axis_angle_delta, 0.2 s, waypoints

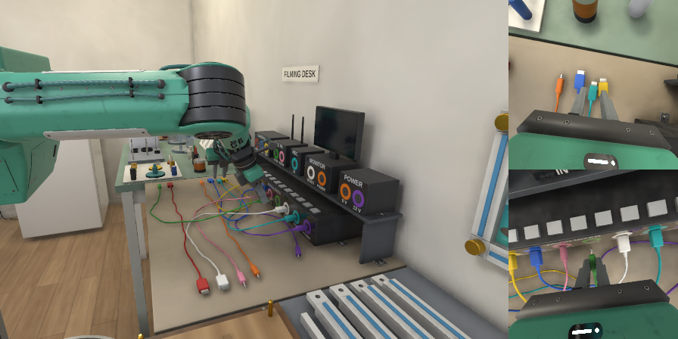R 684 -28 51, 42 1 -91, 0 -100 -1, 12. L 628 288 36, 0 43 -90, 100 -1 0, 27. Camera 360 -805 400, 34 89 -29, 94 -35 1

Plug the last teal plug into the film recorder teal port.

right position: 0.6 0.0 -0.4; rotation: 0.08 -0.75 -0.66 0.5; gripper: 0.0
left position: 0.0 0.0 0.1; rotation: 0.03 -0.16 -0.99 0.1
